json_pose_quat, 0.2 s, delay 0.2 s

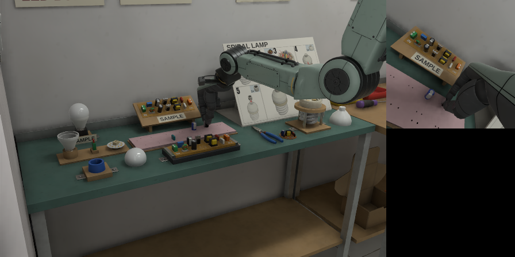R 436 -460 42, 3 -6 -100, 38 -92 7, 0, tips 19 45 148, 22 66 150, 8 52 84, -13 48 75. Base. Camera 482 715 472, 0 -93 -37, -100 0 1
{"arm": {"position": [0.436, -0.460, 0.042], "rotation": [0.034, 0.980, 0.195, 0.010], "gripper": 0.000, "thumb": [0.019, 0.045, 0.148], "index": [0.022, 0.066, 0.150], "middle": [0.008, 0.052, 0.084], "ring": [-0.013, 0.048, 0.075]}, "base": [0.000, 0.000, 0.000]}

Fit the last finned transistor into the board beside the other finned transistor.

{"arm": {"position": [0.436, -0.460, 0.046], "thumb": [0.020, 0.054, 0.145], "index": [0.024, 0.056, 0.147], "middle": [0.008, 0.052, 0.079], "ring": [-0.013, 0.049, 0.071]}}
